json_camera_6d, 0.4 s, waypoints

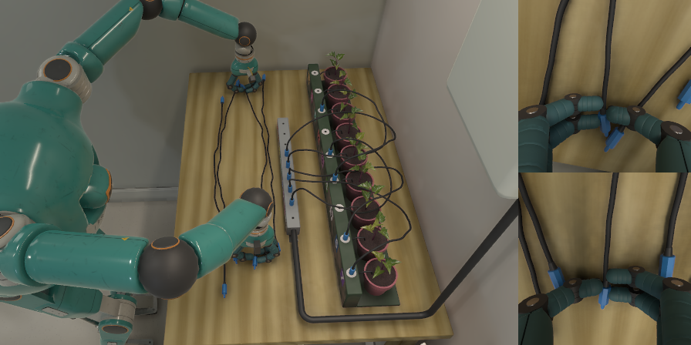R -11 221 1115, -2 65 76, 99 -9 10, 4, tips 0 -11 128, 12 10 128, -12 11 129. L -51 -280 1510, -3 59 80, -95 23 -21, 4, tips 0 10 127, 12 -10 129, -12 -11 130. Base. Camera 1009, -1 -62 -78
{"right": {"position": [-0.011, 0.221, 1.115], "rotation": [-0.133, -0.753, 0.644, 0.991, -0.091, 0.099], "gripper": 0.004, "thumb": [0.000, -0.011, 0.128], "index": [0.012, 0.010, 0.128], "middle": [-0.012, 0.011, 0.129]}, "left": {"position": [-0.051, -0.280, 1.510], "rotation": [0.310, 0.771, -0.556, -0.950, 0.230, -0.210], "gripper": 0.004, "thumb": [0.000, 0.010, 0.127], "index": [0.012, -0.010, 0.129], "middle": [-0.012, -0.011, 0.130]}, "base": [0.000, 0.000, 0.000]}

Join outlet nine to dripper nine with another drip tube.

{"right": {"position": [-0.012, 0.203, 1.092], "rotation": [-0.133, -0.752, 0.645, 0.991, -0.090, 0.100], "gripper": 0.000, "thumb": [0.000, -0.001, 0.122], "index": [0.012, 0.002, 0.125], "middle": [-0.012, 0.000, 0.125]}, "left": {"position": [-0.053, -0.297, 1.490], "rotation": [0.309, 0.773, -0.555, -0.950, 0.227, -0.213], "gripper": 0.000, "thumb": [0.000, 0.002, 0.123], "index": [0.012, -0.002, 0.126], "middle": [-0.012, -0.001, 0.125]}, "base": [0.000, 0.000, 0.000]}
